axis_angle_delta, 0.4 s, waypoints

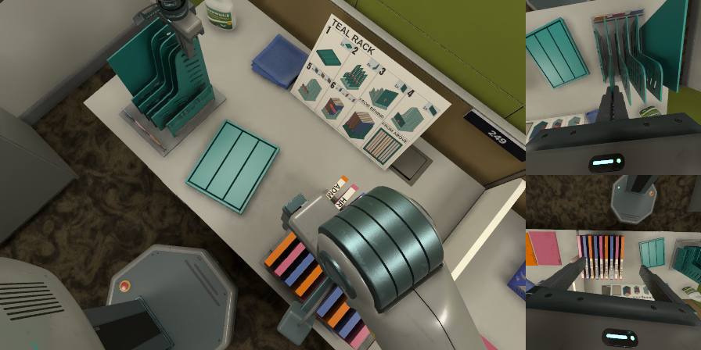R 491 -179 608, 0 0 -100, 0 100 0, 128. L 630 447 278, 0 2 -100, -13 99 2, 3. Camera 413 -141 1139, 17 21 -96, 77 -63 0

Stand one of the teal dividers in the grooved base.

right position: 0.0 0.0 0.0; rotation: 0.61 -0.79 0.10 0.1
left position: 0.1 -1.2 10.2; rotation: -0.12 0.05 0.99 2.3; gripper: 0.0
